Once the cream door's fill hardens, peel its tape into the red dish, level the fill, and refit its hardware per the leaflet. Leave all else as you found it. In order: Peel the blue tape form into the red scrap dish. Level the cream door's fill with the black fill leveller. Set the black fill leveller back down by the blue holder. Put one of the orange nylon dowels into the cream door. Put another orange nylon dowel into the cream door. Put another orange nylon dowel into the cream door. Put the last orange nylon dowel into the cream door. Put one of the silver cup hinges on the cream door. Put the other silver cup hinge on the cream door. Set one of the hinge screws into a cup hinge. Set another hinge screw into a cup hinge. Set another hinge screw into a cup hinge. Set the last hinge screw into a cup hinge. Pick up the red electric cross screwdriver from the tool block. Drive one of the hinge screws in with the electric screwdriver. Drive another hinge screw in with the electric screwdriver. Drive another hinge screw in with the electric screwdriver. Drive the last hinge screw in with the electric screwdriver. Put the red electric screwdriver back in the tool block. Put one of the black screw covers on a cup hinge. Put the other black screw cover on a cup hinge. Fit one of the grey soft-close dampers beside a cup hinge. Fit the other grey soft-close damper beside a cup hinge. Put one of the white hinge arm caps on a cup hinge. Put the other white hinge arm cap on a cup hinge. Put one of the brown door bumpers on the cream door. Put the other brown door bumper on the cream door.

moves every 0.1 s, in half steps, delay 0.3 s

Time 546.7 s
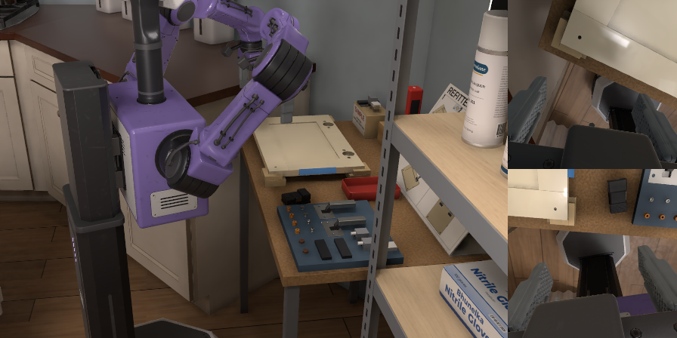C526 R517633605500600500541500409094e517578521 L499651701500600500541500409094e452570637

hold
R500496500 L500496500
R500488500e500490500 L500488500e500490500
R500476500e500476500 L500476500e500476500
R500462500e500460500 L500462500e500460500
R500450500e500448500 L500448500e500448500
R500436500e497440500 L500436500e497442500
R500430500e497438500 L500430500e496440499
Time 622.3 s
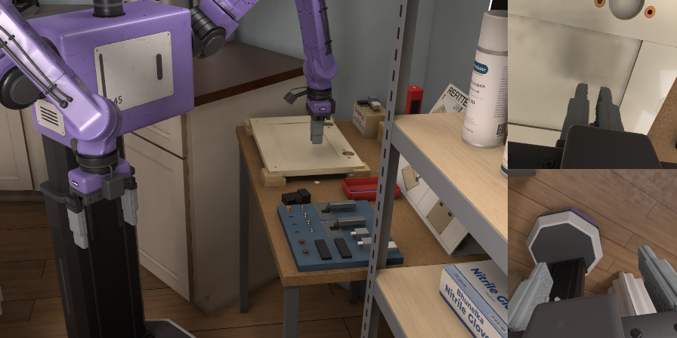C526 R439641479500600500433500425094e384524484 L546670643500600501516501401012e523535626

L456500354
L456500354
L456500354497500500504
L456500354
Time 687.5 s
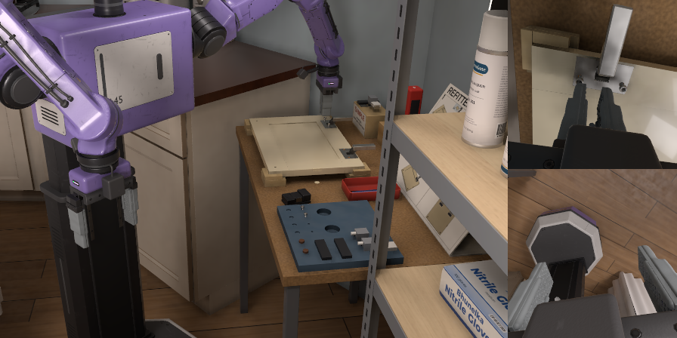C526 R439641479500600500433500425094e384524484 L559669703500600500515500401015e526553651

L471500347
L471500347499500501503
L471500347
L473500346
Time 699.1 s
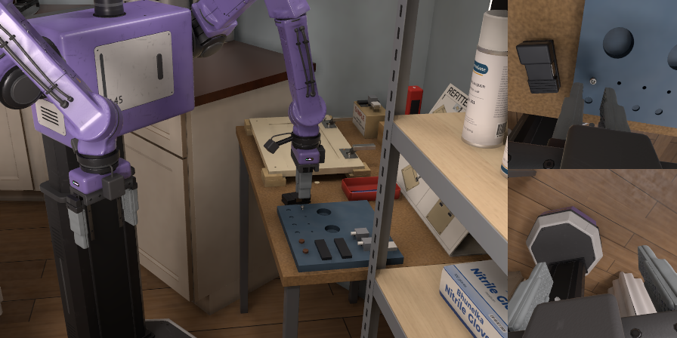C526 R439641479500600500433500425094e384524484 L533674577500600500516500401021e511538577

L500552500
L500540500
L500526500
L500514500
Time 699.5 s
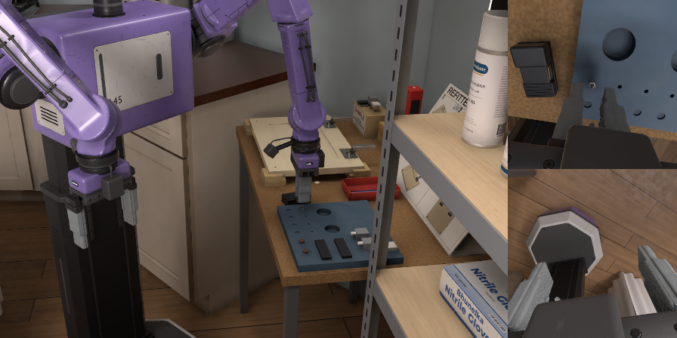C526 R439641479500600500433500425094e384524484 L533679577500600500516500401021e516543577

hold
hold
L500500500500500500494
hold
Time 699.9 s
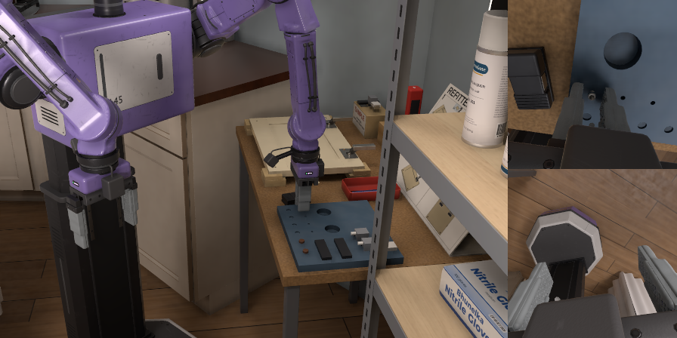C526 R439641479500600500433500425094e384524484 L533683577500600500516500401021e519546578

L500500500500500500495
hold
L500500500500500500497
hold
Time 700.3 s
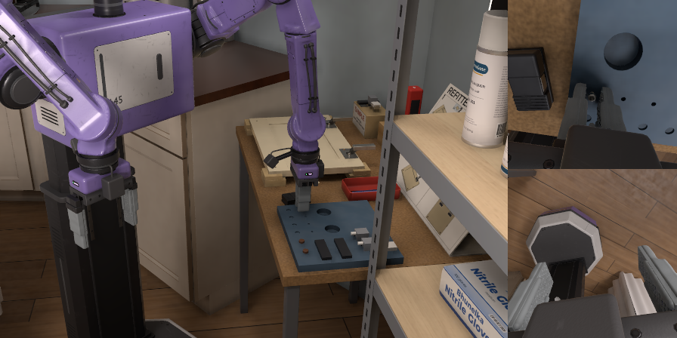C526 R439641479500600500433500425094e384524484 L533683577500600500516500401010e519546578

hold
hold
L501472501500500500497
L504446507500500500504e459456496
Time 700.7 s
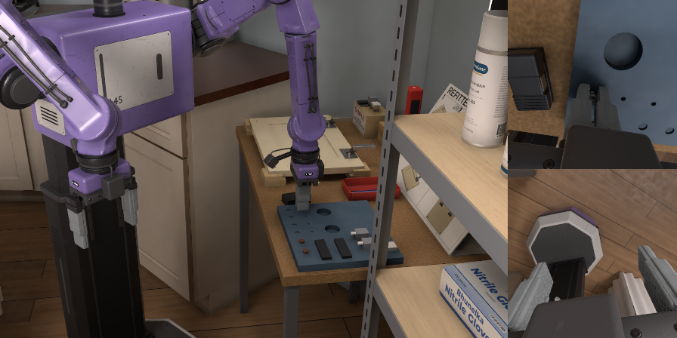C526 R439641479500600500433500425094e384524484 L534683577500600500516500401008e519546578

L513420530e448436510
L524412558e453432527
L538422589e475442548
L548438610e499456561
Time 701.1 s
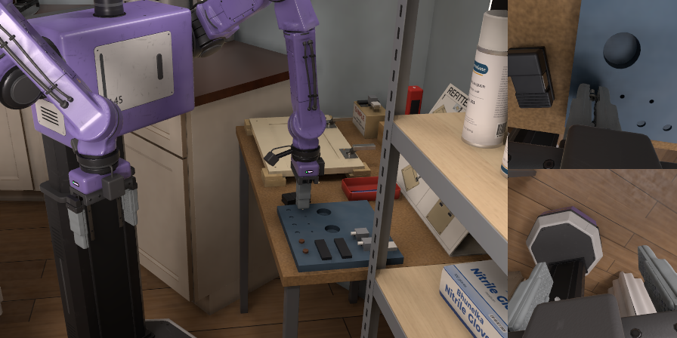C526 R439642479500600500433500425094e384523484 L534679577500600500516500401008e515541578

L556458626e521474572
L557474633e533486575
L560486636500500500500e541498578
L558492637
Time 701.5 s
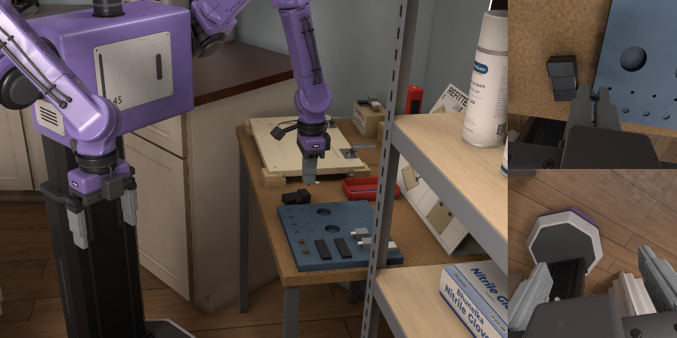C526 R439641479500600500433500425094e384524484 L540667589500600500516500401008e513533587

L558496637
L558498637
L560500638
L560502638
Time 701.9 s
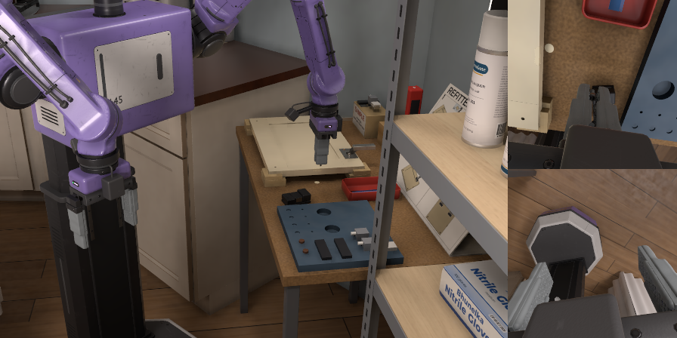C526 R439642479500600500433500425094e384524484 L549665610500600499516499401008e519533599

L560502638
L558502637
L557512633
L551524621e538554564
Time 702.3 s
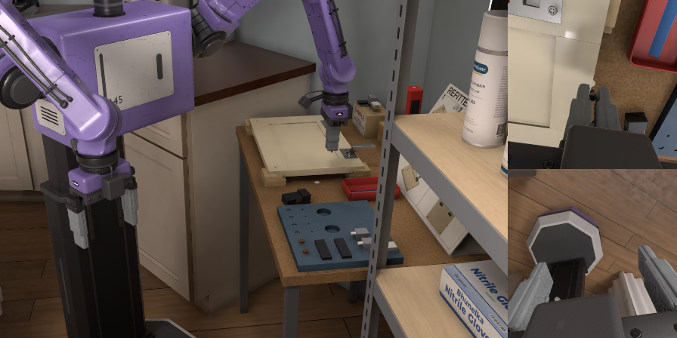C526 R439641479500600500433500425094e384524484 L558665630500600499516499401008e525536611

L538542589
L523552554
L511544523
hold
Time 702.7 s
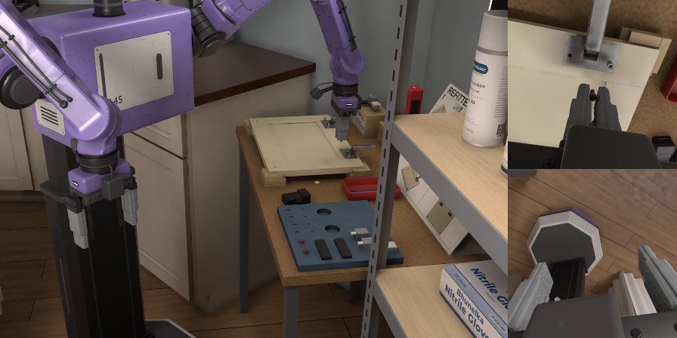C526 R439641479500600500433500425094e384523484 L567667650499600499516499401008e531543622

hold
hold
hold
hold
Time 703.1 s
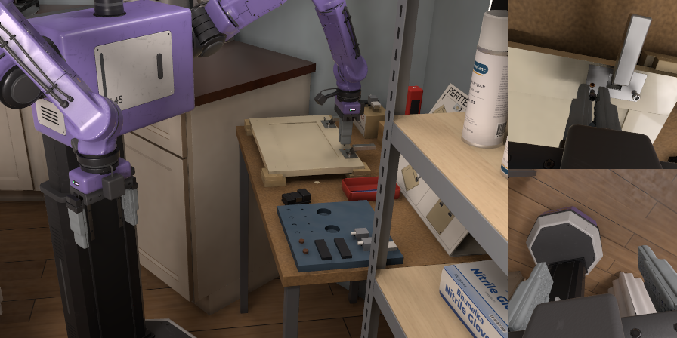C526 R439641479500600500433500425094e384523484 L569673654500600500516500401008e533548624

L500506497
L501508496
L501512496501502501500
L501514496
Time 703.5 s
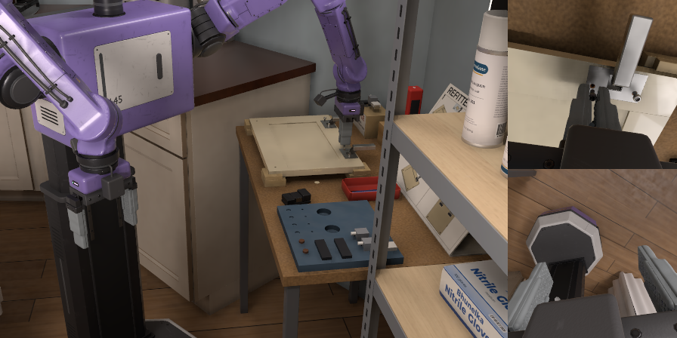C526 R439641479500600500433500425094e384523484 L569673654500600500516500401008e533548624

L501514499
L500512500500500500500
L500510500
L500510500
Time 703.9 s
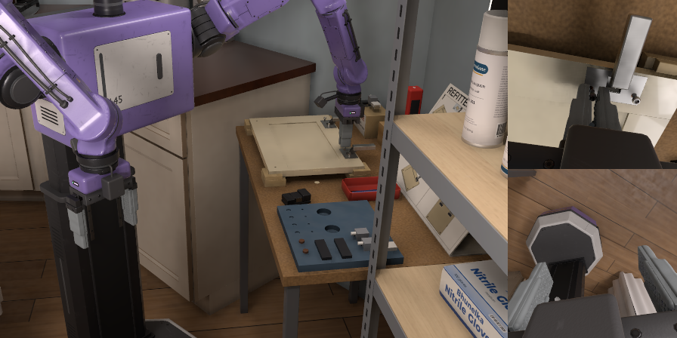C526 R439641479500600500433500425094e384523484 L569675654499600500515500401008e534550624

hold
hold
hold
L500500500
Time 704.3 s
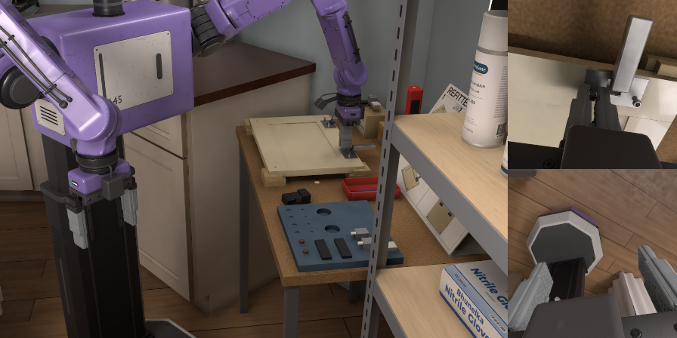C526 R439642479500600500433500425094e384523484 L569676654500600500515500401008e535550625

L499490499
L499488499
hold
hold
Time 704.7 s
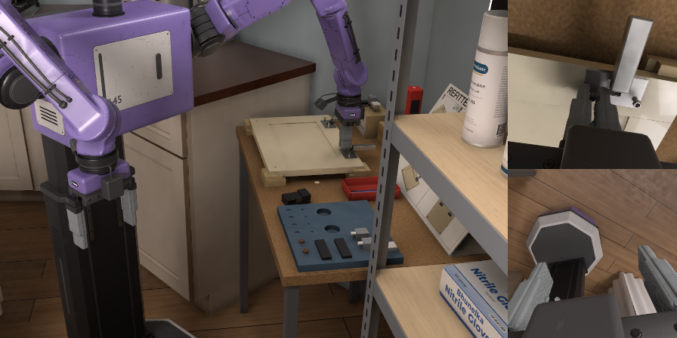C526 R439642479500600500433500425094e384523484 L569676654500600500515500401008e534550624

hold
hold
hold
L503502503
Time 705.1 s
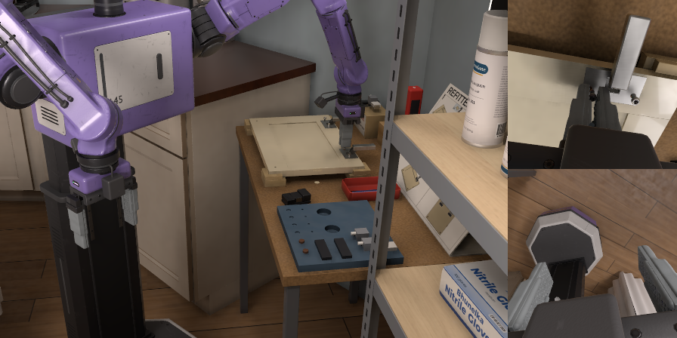C526 R439641479500600500433500425094e384523484 L569674654500600500515500401008e534549624

hold
L501504501500498500500
L503508500
L503510500
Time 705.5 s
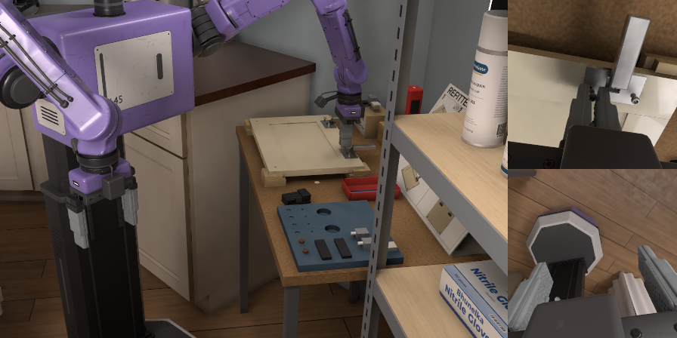C526 R439641479500600500433500425094e384523484 L569674654499600500515500401008e534549624

L500510500
L500510500
L499508499
hold
